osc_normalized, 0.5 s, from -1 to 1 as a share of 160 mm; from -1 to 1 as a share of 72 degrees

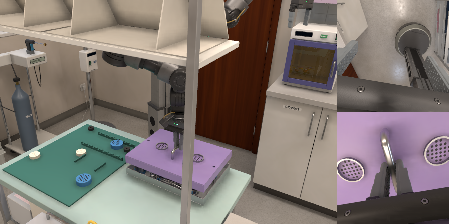R 498 -352 127, 0 1 -100, -91 -41 -1, 11. L 401 410 511, 0 0 -100, 0 -100 0, 110. Base. Camera 1315 -957 760, -75 50 -43, 55 83 1

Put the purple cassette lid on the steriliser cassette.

[-0.003, -0.002, -0.007, 0.000, 0.000, 0.000, 0.88, 0.000, 0.000, 0.000, 0.000, 0.000, 0.000, -1.00, 0.000, 0.000, 0.000]
